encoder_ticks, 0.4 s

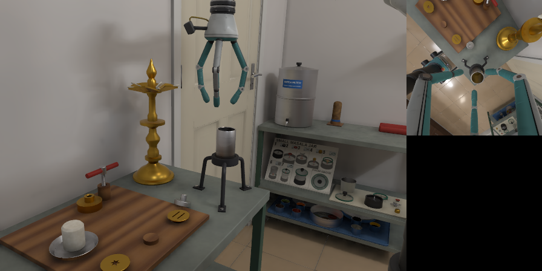R joints 128 46 -116 125 110 -77 139, 480 -163 274, 0 0 -100, 38 -93 0, 63, tips 0 -37 199, 33 19 200, -33 19 200. Torso joints 350. Camera 78 528 400, 52 -81 -27, -84 -55 2
3502,2569,724,3476,3297,1171,3635,63,0,-37,199,33,19,200,-33,19,200,350

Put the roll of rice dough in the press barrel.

3436,2373,806,3340,3329,1171,3470,63,0,-37,199,34,19,200,-33,19,200,349
